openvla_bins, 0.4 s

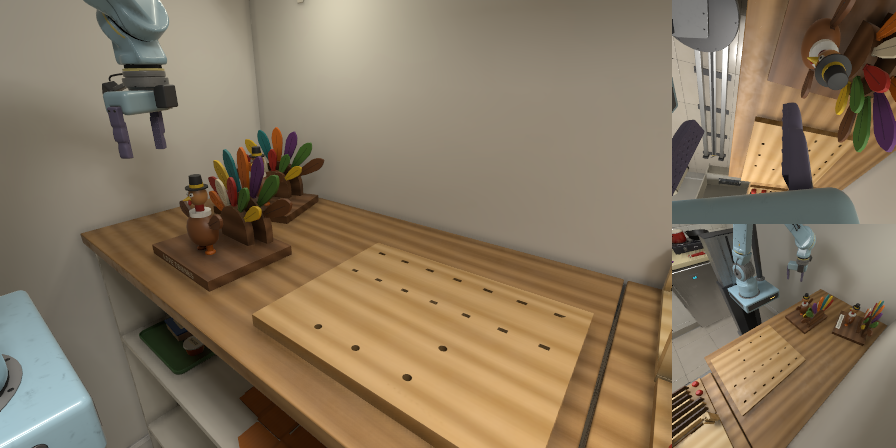R -314 -144 640, 1 93 38, 21 -37 90, 72. Base. Camera 363, -1 -93 -38

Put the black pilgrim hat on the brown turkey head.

113 130 101 128 128 128 255 128 128 128
